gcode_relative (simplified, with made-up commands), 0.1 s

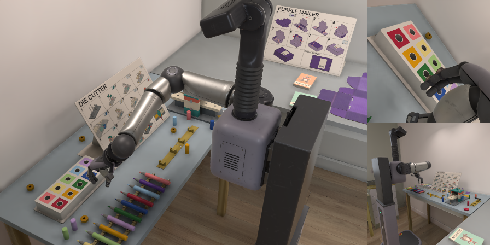R 459 155 96, 0 -1 -100, 100 8 0, 34, tips 12 16 105, 20 63 105, 5 63 105, -8 34 55. Base. Camera -212 837 1007, 38 -71 -59, -88 -47 0

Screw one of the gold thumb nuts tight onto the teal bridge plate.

G91 G1 X0.4 Y17.0 Z-2.8 A0.0 B0.2 C1.8 S34.7
